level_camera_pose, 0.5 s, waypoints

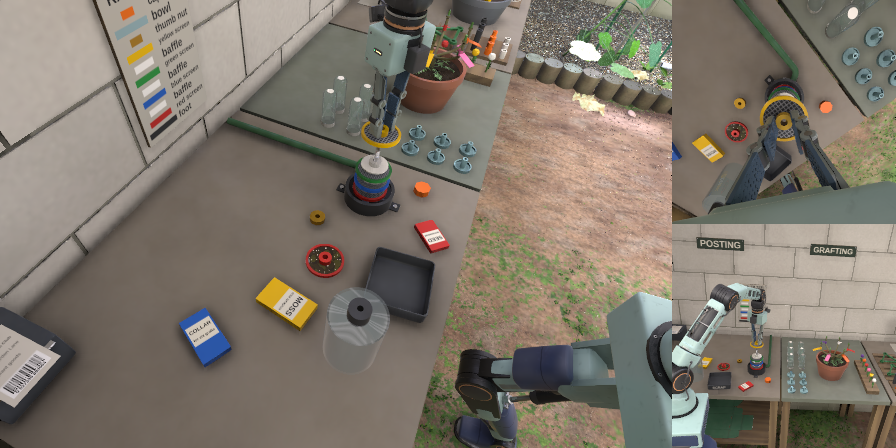R 125 453 618, 0 100 0, 77 0 64, 23. Base. Camera 666, 6 78 63, 100 -8 0
R531613404500600500577500564023 B500500500

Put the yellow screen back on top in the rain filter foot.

R531617404500600500577500564014
